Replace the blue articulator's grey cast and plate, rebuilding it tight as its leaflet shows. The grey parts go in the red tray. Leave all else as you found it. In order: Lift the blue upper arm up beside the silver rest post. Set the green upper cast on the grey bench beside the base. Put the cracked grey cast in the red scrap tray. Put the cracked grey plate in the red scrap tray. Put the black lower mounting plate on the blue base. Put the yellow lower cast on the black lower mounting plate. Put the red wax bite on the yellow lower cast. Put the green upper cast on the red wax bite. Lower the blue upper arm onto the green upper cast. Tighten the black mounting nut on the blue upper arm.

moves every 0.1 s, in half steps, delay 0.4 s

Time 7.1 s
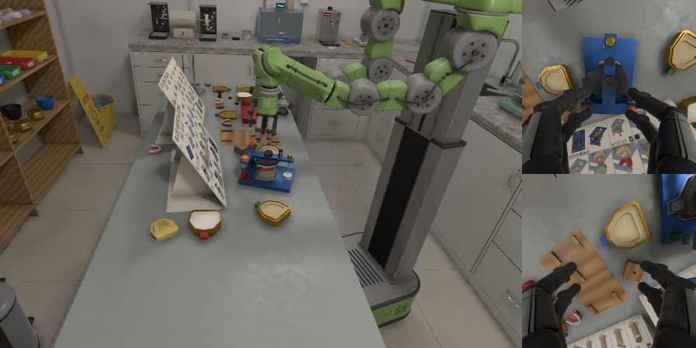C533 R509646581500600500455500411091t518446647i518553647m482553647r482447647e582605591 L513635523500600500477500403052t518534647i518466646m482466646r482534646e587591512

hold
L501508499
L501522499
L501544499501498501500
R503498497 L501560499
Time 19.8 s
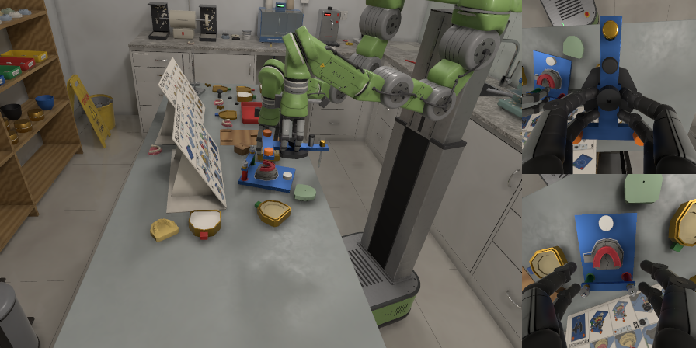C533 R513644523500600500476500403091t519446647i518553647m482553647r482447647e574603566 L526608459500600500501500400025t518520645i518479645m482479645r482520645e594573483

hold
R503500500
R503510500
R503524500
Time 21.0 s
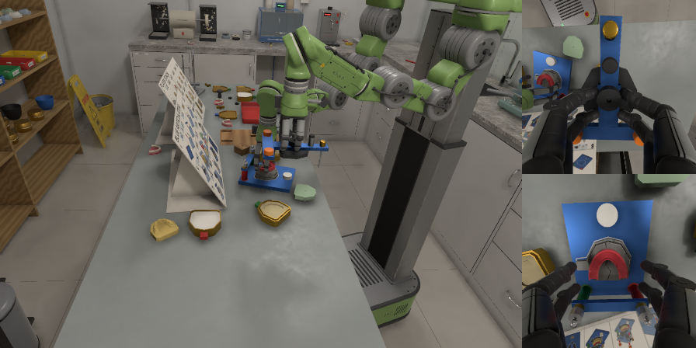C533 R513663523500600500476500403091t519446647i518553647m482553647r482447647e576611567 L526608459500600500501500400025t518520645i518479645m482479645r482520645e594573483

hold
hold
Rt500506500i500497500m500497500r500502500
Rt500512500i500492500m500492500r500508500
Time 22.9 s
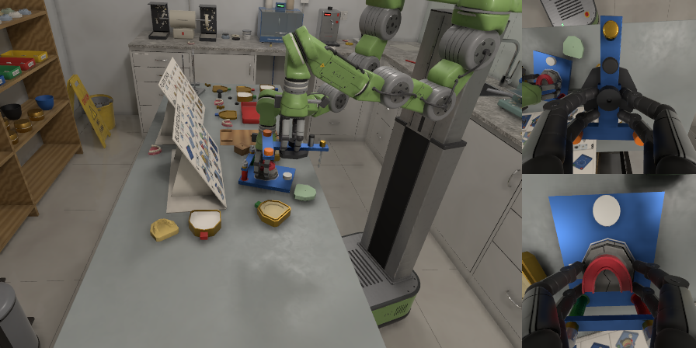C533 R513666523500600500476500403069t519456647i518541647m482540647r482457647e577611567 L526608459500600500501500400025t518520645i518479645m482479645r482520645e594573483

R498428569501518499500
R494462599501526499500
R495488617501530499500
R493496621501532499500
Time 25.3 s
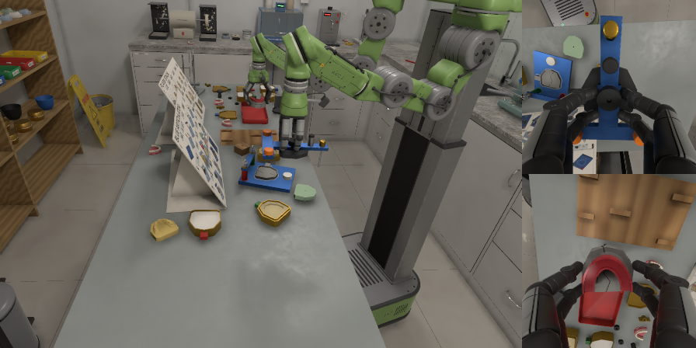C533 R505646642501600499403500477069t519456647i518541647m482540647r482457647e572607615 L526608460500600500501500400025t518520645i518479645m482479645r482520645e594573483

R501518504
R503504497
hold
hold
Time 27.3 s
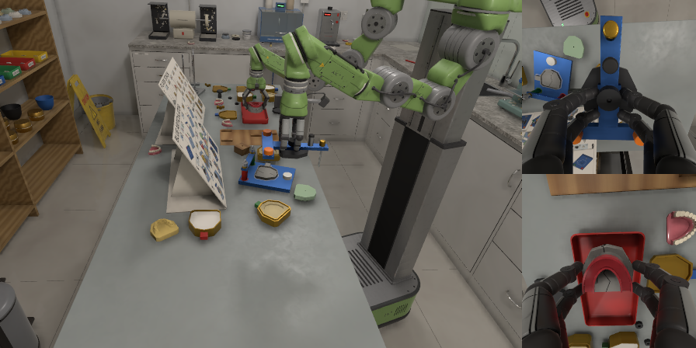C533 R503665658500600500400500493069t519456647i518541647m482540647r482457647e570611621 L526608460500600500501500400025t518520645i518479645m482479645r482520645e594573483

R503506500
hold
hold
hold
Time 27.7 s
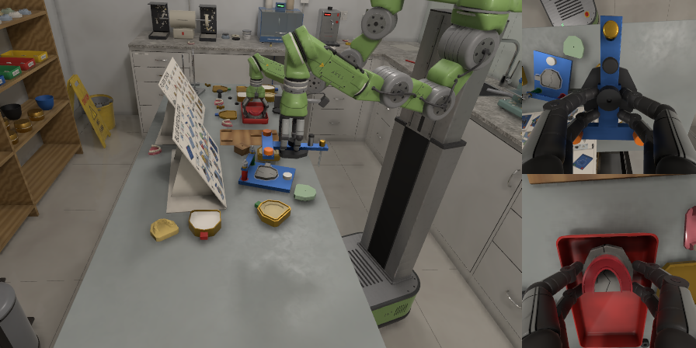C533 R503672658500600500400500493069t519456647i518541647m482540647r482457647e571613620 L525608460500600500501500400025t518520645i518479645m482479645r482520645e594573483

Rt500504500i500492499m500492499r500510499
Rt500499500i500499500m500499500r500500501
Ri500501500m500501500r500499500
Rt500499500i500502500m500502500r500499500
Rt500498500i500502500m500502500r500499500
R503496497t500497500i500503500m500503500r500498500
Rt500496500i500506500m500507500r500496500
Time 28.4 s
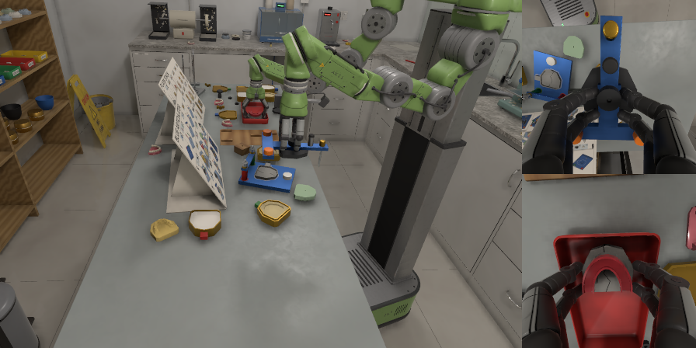C533 R503672658500600500400500493071t519455647i518542647m482541647r482456647e571613620 L526608460500600500501500400025t518520645i518479645m482479645r482520645e594573483

Rt500498500i500505500m500506500
R503488500
R503474500
R504450499
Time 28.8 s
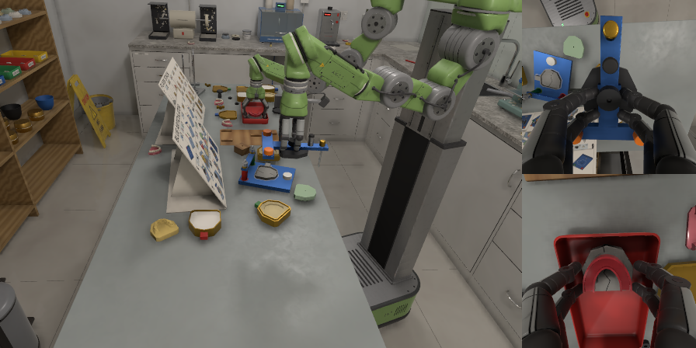C533 R503672658500600500400500493076t519452647i518545647m482544647r482454647e571613620 L526608460500600500501500400025t518520645i518479645m482479645r482520645e594573483

R504424499
R505410479500496500500
R507414448500488500500
R509434417499478499500
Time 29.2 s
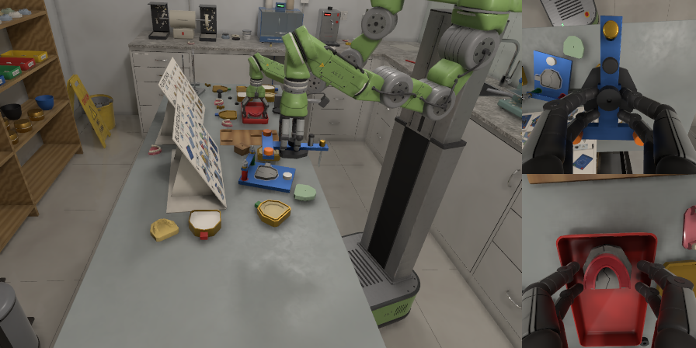C533 R503669658500600500400500493082t519451647i518549647m482549647r482451647e571612620 L525608460500600500501500400025t518520645i518479645m482479645r482520645e594573483

R510452397500472497500
R510470389500470497500
R511480386499470499500
R512486385499470499500
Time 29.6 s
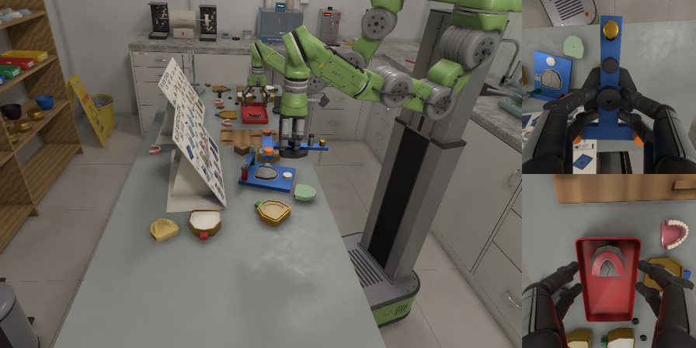C533 R504652651499600501401499487082t519451647i518549647m482549647r482451647e572610617 L526608460500600500501500400025t518520645i518479645m482479645r482520645e594573483

R512490385499470499500
R512490385499468499500
R512490385499468499500
R512490385499470499500
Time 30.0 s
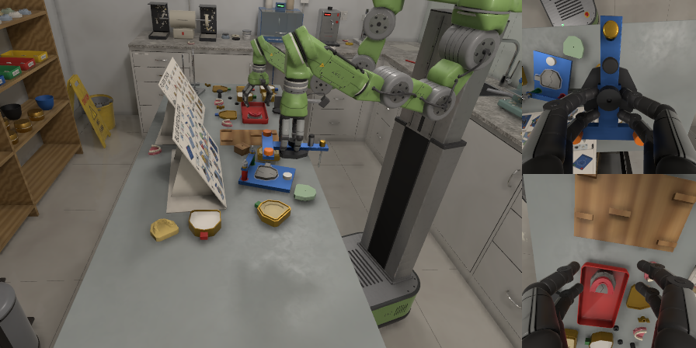C533 R506646629499600501406499467082t519451647i518549647m482549647r482451647e576611606 L526608459500600500501500400025t518520645i518479645m482479645r482520645e594573483

R513490386499470499500
R513490386499470499500
R512490387497470500500
R512488387497470500500
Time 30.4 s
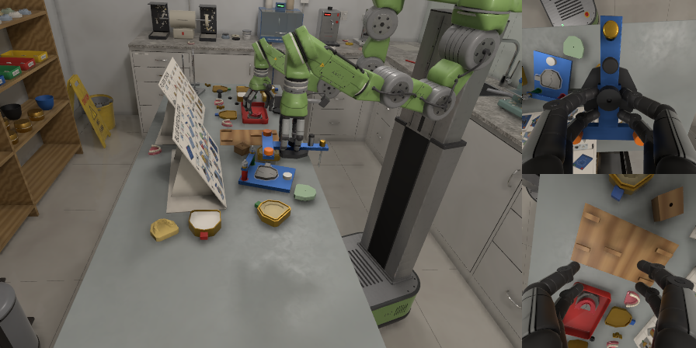C533 R508644606499600501415500447082t519451647i518549647m482549647r482451647e580610597 L526608460500600500501500400025t518520645i518479645m482479645r482520645e594573483

R512488387497468500500
R512490387500468500500
R510490389500470500500
R512488387497470500500
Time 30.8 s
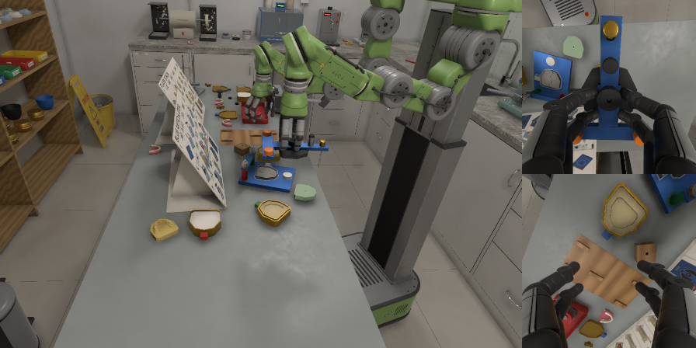C533 R510642579500600501430500428082t519451647i518549647m482549647r482451647e581608590 L526608459500600500501500400025t518520645i518479645m482479645r482520645e594573483

R512488387497470500500
R512492387497470500500
R512496387499470501500
R511504396499470501500
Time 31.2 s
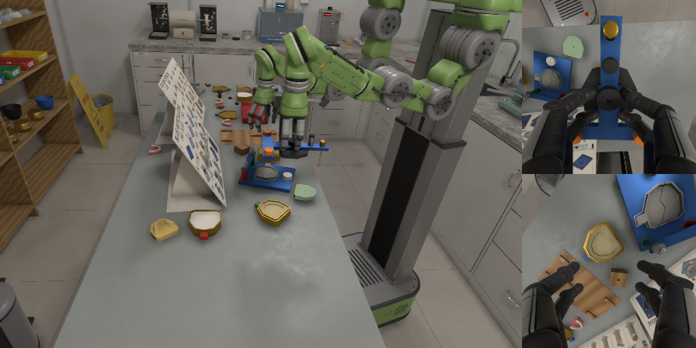C533 R511641559500600501445501416082t519451647i518549647m482549647r482451647e579606581 L526608459500600500501500400025t518520645i518479645m482479645r482520645e594573483

R511516404499474501500
R508526431497480500500
R505530463
R503522489499496501500
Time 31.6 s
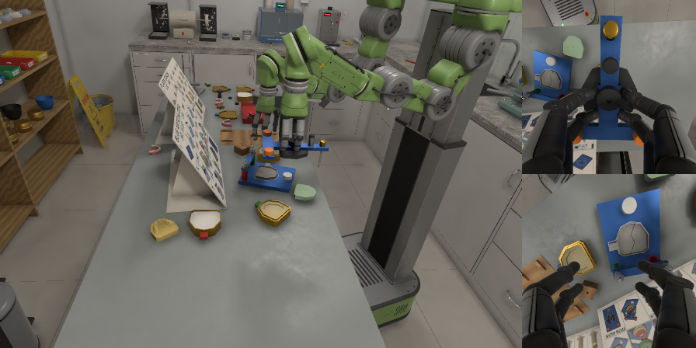C533 R514640532500600501467501405082t519451647i518549647m482549647r482451647e576604570 L526608459500600500501500400025t518520645i518479645m482479645r482520645e594573483

R503510500
R501500504499500501500
hold
hold
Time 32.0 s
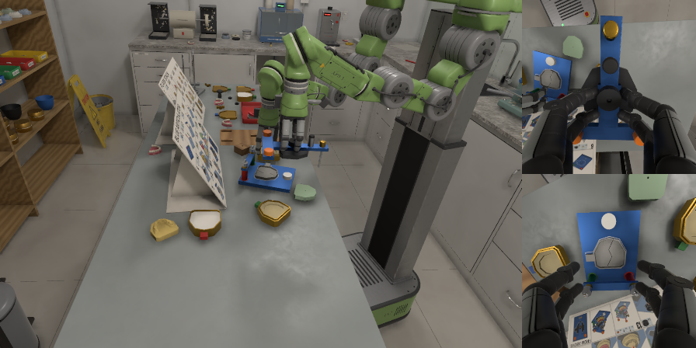C533 R514646522500600501476501403082t519451647i518549647m482549647r482451647e574607565 L526608459500600500501500400025t518520645i518479645m482479645r482520645e594573483

hold
hold
hold
R503498506
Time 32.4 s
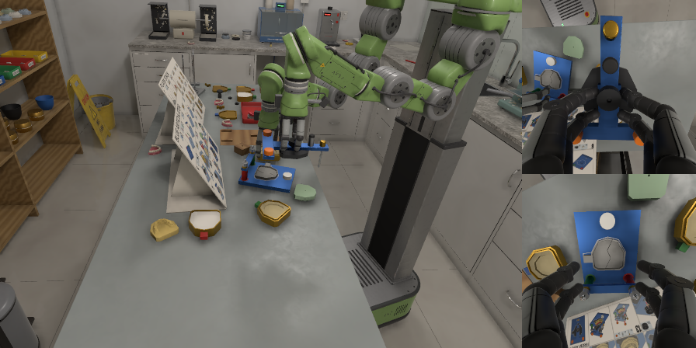C533 R514646522500600500476500403082t519451647i518549647m482549647r482451647e574607565 L526608459500600500501500400025t518520645i518479645m482479645r482520645e594573483

hold
hold
hold
R501510501t500497500i500503500m500503500r500497500
R501528504t500492500i500509500m500509500r500491500
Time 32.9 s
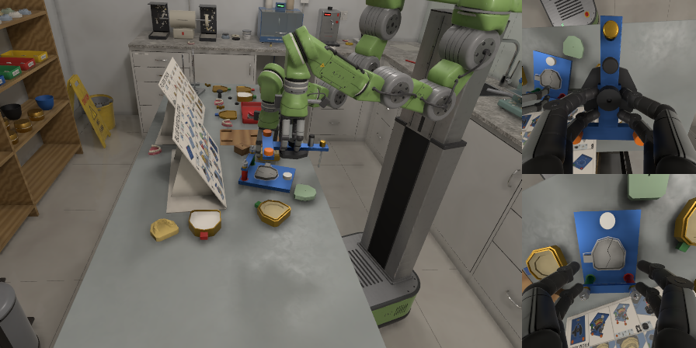C533 R514647523500600500476500403082t519451647i518549647m482549647r482451647e575607566 L526608459500600500501500400025t518520645i518479645m482479645r482520645e594573483

R503556506
R501576504
R501584504
R503578503
R503560503
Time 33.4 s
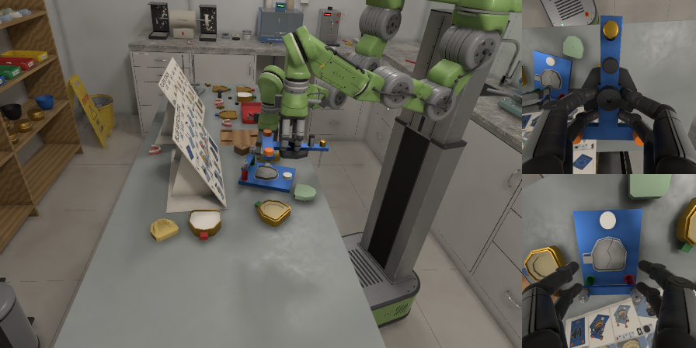C533 R514653523500600501476501403095t519444647i518555647m482555647r482444647e575610566 L526608459500600500501500400025t518520645i518479645m482479645r482520645e594573483

R503536500
R503516500
hold
R503500503
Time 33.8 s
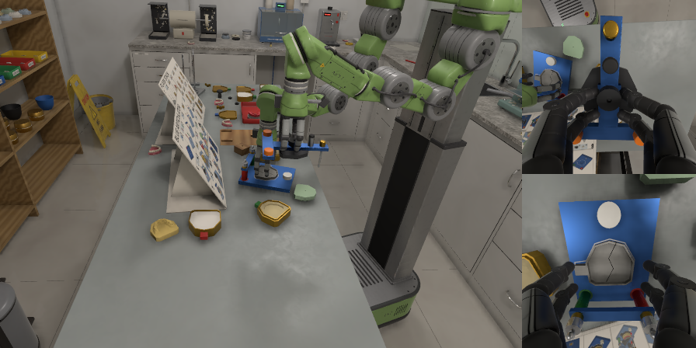C533 R514669523500600501476501403098t519443647i518557647m482557647r482442647e577615567 L526608459500600500501500400025t518520645i518479645m482479645r482520645e594573483

hold
Rt499504500i500498500m500498500r500501500
Rt499510500i500492500m500492500r500507500
Rt500512500i500489500m500489500r500511500
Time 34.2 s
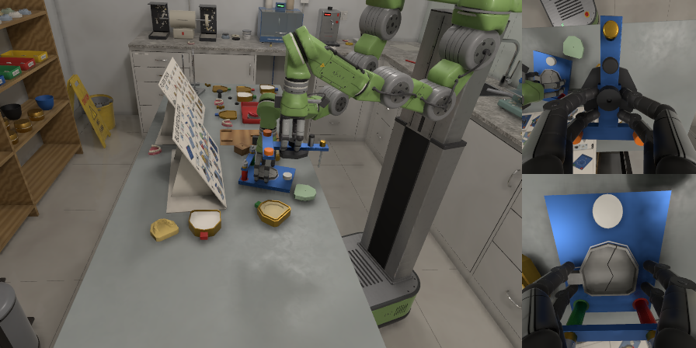C533 R514671523500600500476500403099t519443647i518558647m482557647r482443647e577615568 L526608459500600500501500400025t518520645i518479645m482479645r482520645e594573483

Ri500488500m500488500r500511500
Rt500505500i500488500m500489500r500511500
Rt500491500i500499500m500501500r500504500
Ri500501500r500500499
Rt500501500i500492500m500492500r500508500
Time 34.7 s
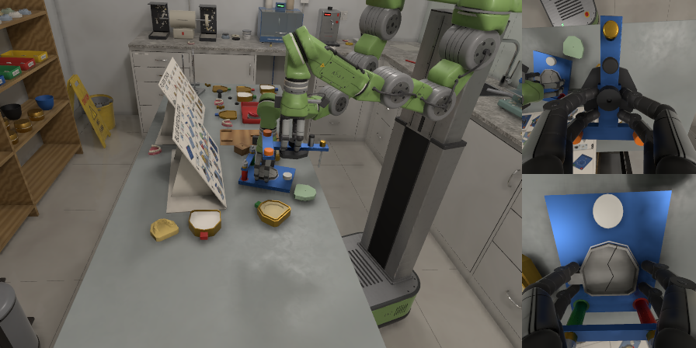C533 R514671523500600500476500403082t518453647i518551647m482550647r482449647e577615568 L526608459500600500501500400025t518520645i518479645m482479645r482520645e594573483

Rt500511500i500483499m500482499r500516499
Rt500517500i500476498m500476498r500523498
hold
hold
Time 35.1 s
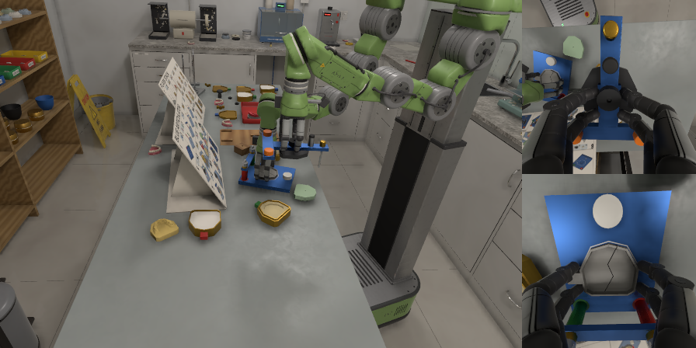C533 R514671523500600500476500403086t519447647i518549646m482549647r482453646e577615568 L526608459500600500501500400025t518520645i518479645m482479645r482520645e594573483

R501498504t500509499m500478498r500523498
R501484504
R501464504
R503430503
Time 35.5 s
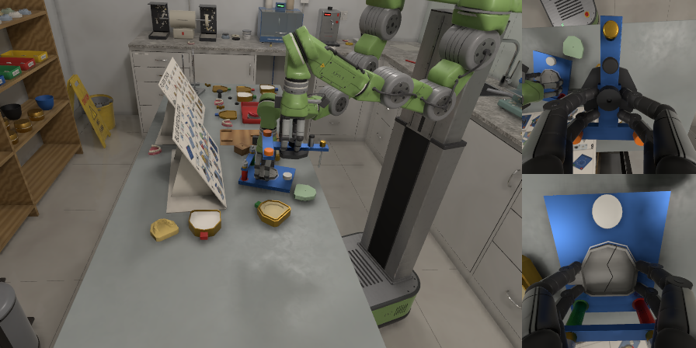C533 R514671523500600500476500403076t519454647i518546646m482546647r482454646e577615568 L526608459500600500501500400025t518520645i518479645m482479645r482520645e594573483

R503404503
R501388504
R502390514
R496414549501496499500
R494448589501494499500
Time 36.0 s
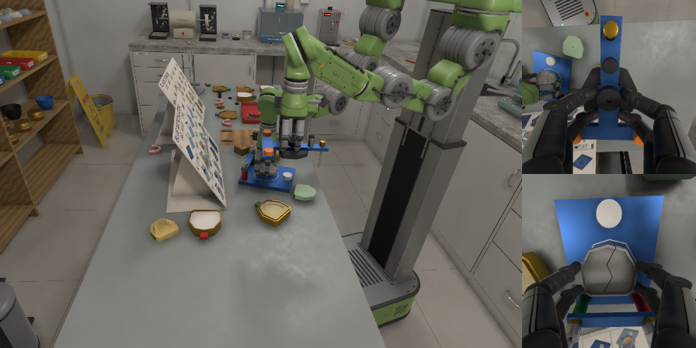C533 R514658524499600500476500403076t519453647i518545647m482545647r482453647e576613567 L526608459500600500501500400025t518520645i518479645m482479645r482520645e594573483

R492476614501494499500
R490490621501494499500
R490498621501494499500
R490502621501494499500
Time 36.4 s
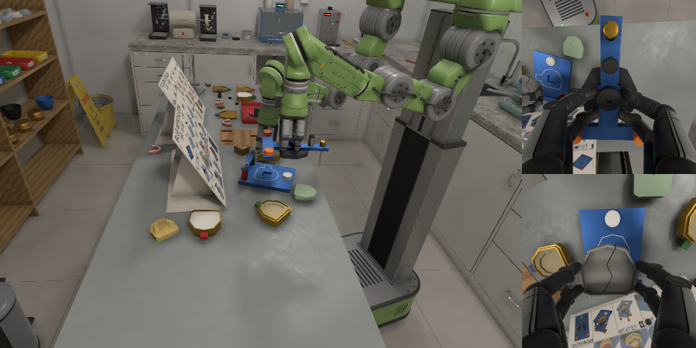C533 R513641533499600500478500402075t519453647i518545647m482545647r482453647e576606571 L526608459500600500501500400025t518520645i518479645m482479645r482520645e594573483

R492502620501492499500
R492502620501492499500
R491504618501494499500
R492504620501494501500
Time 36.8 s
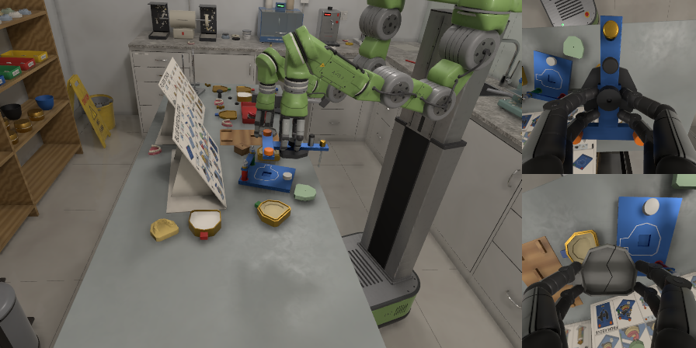C533 R511641554499600500482500402076t519453647i518545647m482545647r482453647e579606582 L526608460500600500501500400025t518520645i518479645m482479645r482520645e594573483

R492502620501494501500
R492502620503494500500
R491502618503494500500
R492504617503492500500
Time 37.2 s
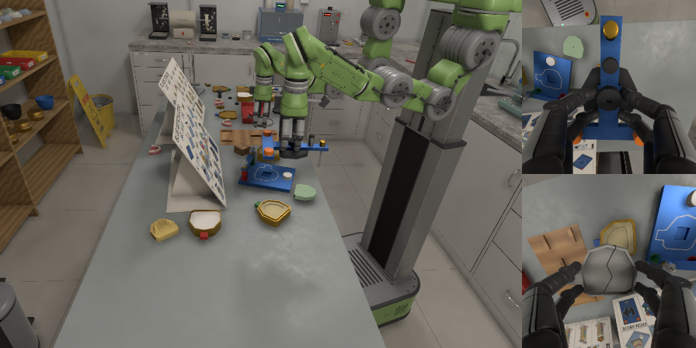C533 R509642581500600499488499401076t519453647i518545647m482545647r482453647e581606591 L526608459500600500501500400025t518520645i518479645m482479645r482520645e594573483

R492504617503492500500
R492502617500494500500
R492500617501494501500
R493502619501494501500
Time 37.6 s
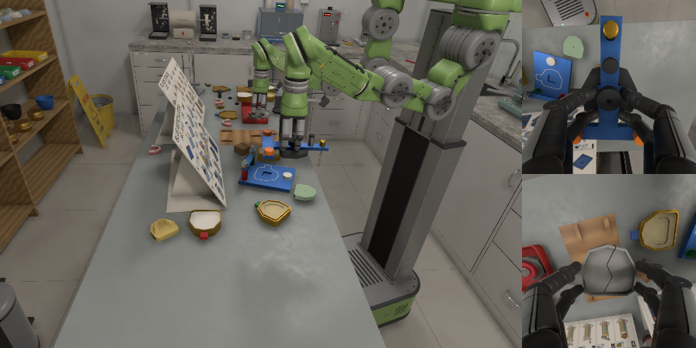C533 R507642603500600500492500400076t519453647i518545647m482545647r482453647e579605599 L526608459500600500501500400025t518520645i518479645m482479645r482520645e594573483

R492502617503494500500
R492502617503494500500
R492502617501494501500
R492502617501492501500
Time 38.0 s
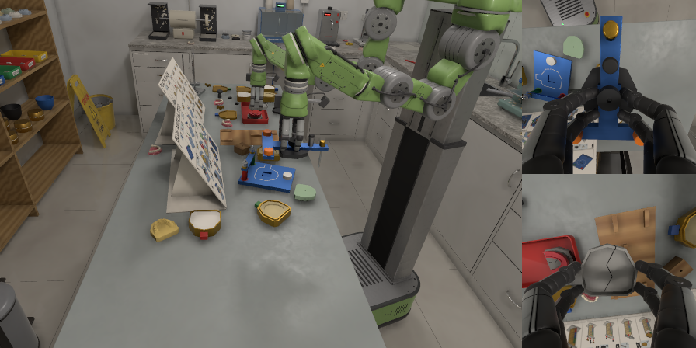C533 R504644630500600499497499400076t519453647i518545647m482545647r482453647e575603608 L526608459500600500501500400025t518520645i518479645m482479645r482520645e594573483

R492506617501492501500
R494512613503494503500
R493522603503496503500
R494532589503496503500
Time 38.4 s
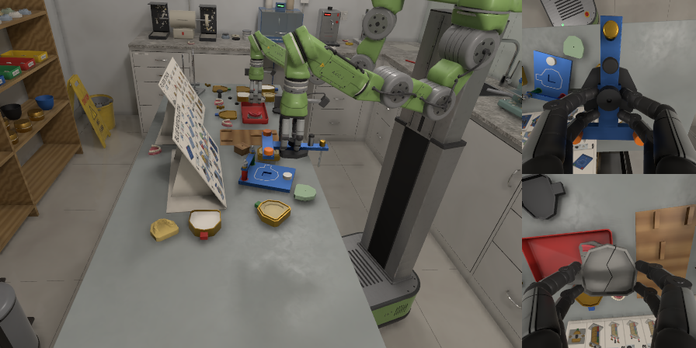C533 R502645655501600499502499400076t519453647i518545647m482545647r482453647e569599620 L526608460500600500501500400025t518520645i518479645m482479645r482520645e594573483

R495538558
R500534527503498503500
R501520504
R501504499
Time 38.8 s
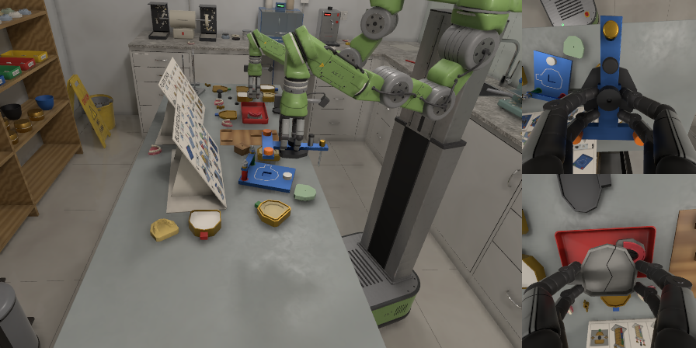C533 R501649675501600499506499400076t519453647i518545647m482545647r482453647e563594633 L526608460500600500501500400025t518520645i518479645m482479645r482520645e594573483

hold
hold
hold
Re494456503
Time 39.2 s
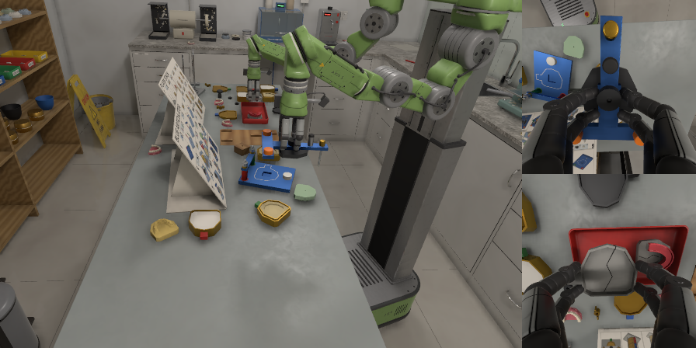C533 R500655681500600500507500400076t519453647i518545647m482545647r482453647e563594635 L526608460500600500501500400025t518520645i518479645m482479645r482520645e594573483

R503498497
R503496495
Re494460500
Re494456503
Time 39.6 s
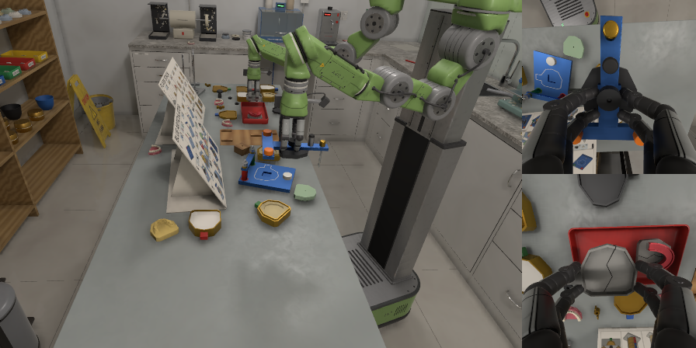C533 R500655681499600500507500400076t519453647i518545647m482545647r482453647e563594635 L526608460500600500501500400025t518520645i518479645m482479645r482520645e594573483

Re493456501
Rt499510500i501480498m501480498r501523498e493456501
hold
hold
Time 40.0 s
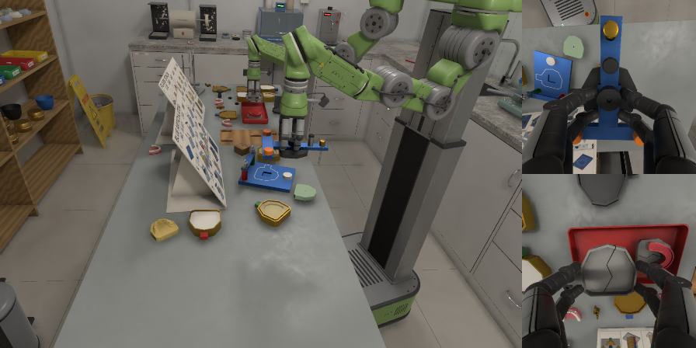C533 R500655680499600500507500400076t519453647i518545647m482545647r482453647e563594634 L526608460500600500501500400025t518520645i518479645m482479645r482520645e594573483

R503508497
R503520495
R503540495
R503554497
R503558500500498500500
R503548500
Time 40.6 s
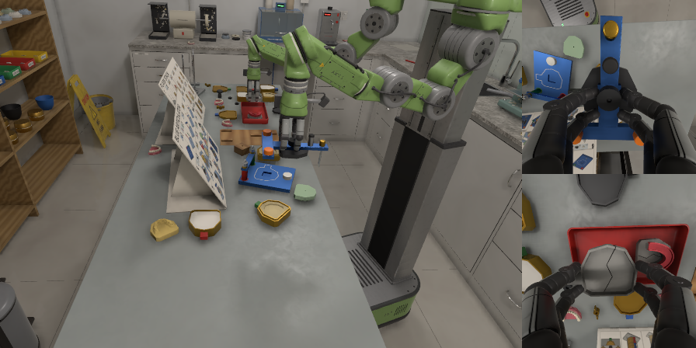C533 R500658680500600500507500400076t518453647i518545647m482545647r482453647e563595634 L526608460500600500501500400025t518520645i518479645m482479645r482520645e594573483

R503532500
R504520499
R503508497
hold
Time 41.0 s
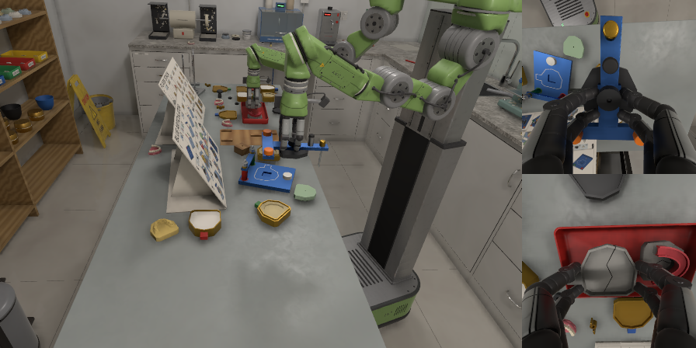C533 R500669680500600500508500400076t518453647i518545647m482545647r482453647e562596635 L525608460500600500501500400025t518520645i518479645m482479645r482520645e594573483

hold
hold
Rt500508500i501485499m501485499r501517499
R504496499t500503500i500495500m500495500r500506500
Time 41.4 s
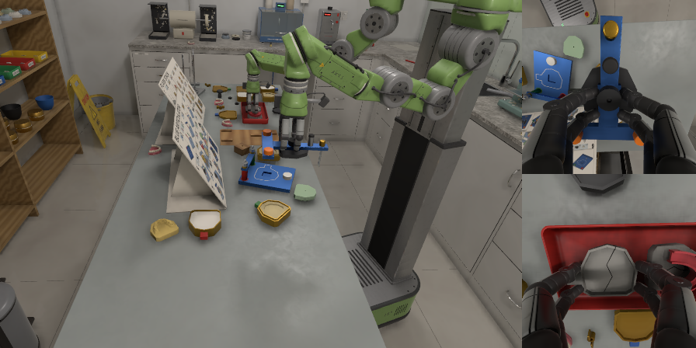C533 R500672680500600500508500400076t518453647i518545647m482545647r482453647e562597635 L526608460500600500501500400025t518520645i518479645m482479645r482520645e594573483

Rt500499500i500501500m500501500r500499500
Rt500499500i500501500m500501500r500499500
Rt500498500i500502500m500502500r500498500 Lt500478491
Rt500498500i500502500m500502500r500498500
Rt500494500i500507500m500506500r500495500
Rt500496500
R504488499r500497500
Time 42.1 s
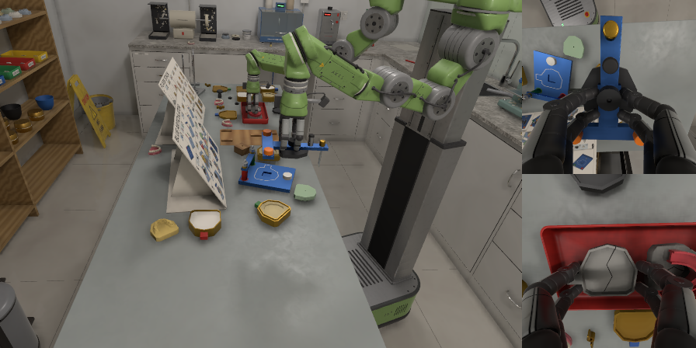C533 R500672680500600500508500400080t518451647i518547647m482547647r482451647e562597635 L526608460500600500501500400025t518521645i518479645m482479645r482520645e594573483

R504474499
R504450499
R504424499500502500500
R510422499500516500500
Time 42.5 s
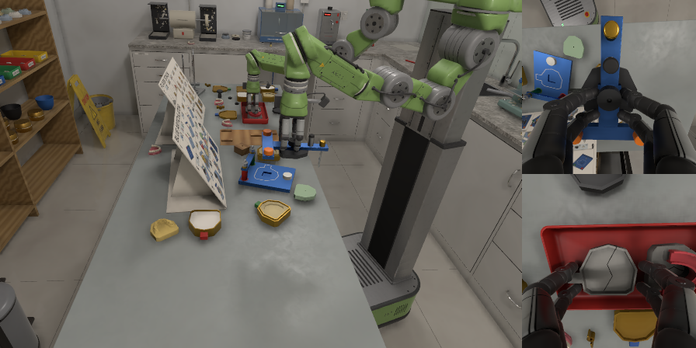C533 R500672680500600500508500400090t518446647i518553647m482552647r482447647e562597634 L526608460500600500501500400025t518521646i518479645m482479645r482521645e594573483

R520442501500540500500
R530466503499556499500
R532480503499560499500
R531486502499560499500
